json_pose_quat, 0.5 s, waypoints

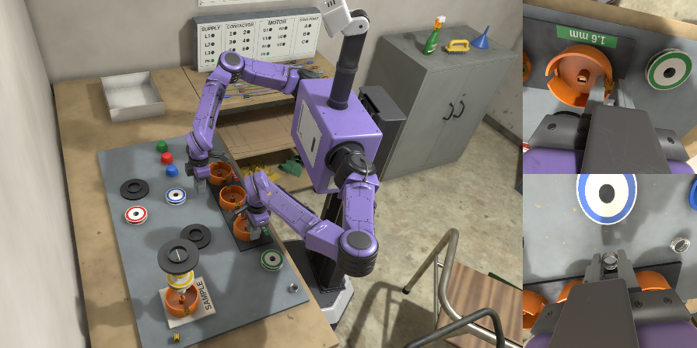R 496 -3 51, 0 0 -100, 20 -98 0, 25. L 352 231 61, 0 0 -100, -20 98 0, 20. Base. Camera 594 1008 1078, -22 -70 -68, -97 22 9
{"right": {"position": [0.496, -0.003, 0.051], "rotation": [0.001, -0.995, -0.100, -0.001], "gripper": 0.025}, "left": {"position": [0.352, 0.231, 0.061], "rotation": [0.001, -0.098, 0.995, 0.000], "gripper": 0.020}, "base": [0.000, 0.000, 0.000]}

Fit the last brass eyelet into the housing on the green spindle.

{"right": {"position": [0.400, 0.049, 0.091], "rotation": [-0.003, -0.995, -0.104, -0.001], "gripper": 0.000}, "left": {"position": [0.377, 0.297, 0.101], "rotation": [-0.007, -0.168, 0.986, -0.008]}, "base": [0.000, 0.000, -0.001]}
